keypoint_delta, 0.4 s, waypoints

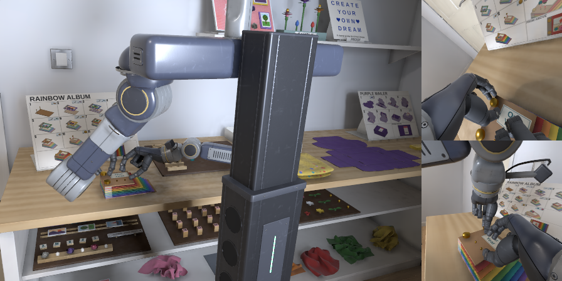R -256 487 1112, -61 74 -30, -76 -43 48, 29, tips 16 25 124, 23 69 125, 6 69 125, -10 40 66, -22 39 60. L -343 493 1121, 0 100 0, 98 0 -20, 25, tips 15 -27 124, 24 -67 125, 6 -67 125, -10 -40 66, -22 -39 59. Base. Camera 556, 2 30 95, 100 -6 0

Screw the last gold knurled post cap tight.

R499506499512508495490496508t492487501i500500500m500500500l500500500 L499501500493500498507500502t500500500i500505500m500505500r500500500l500500500
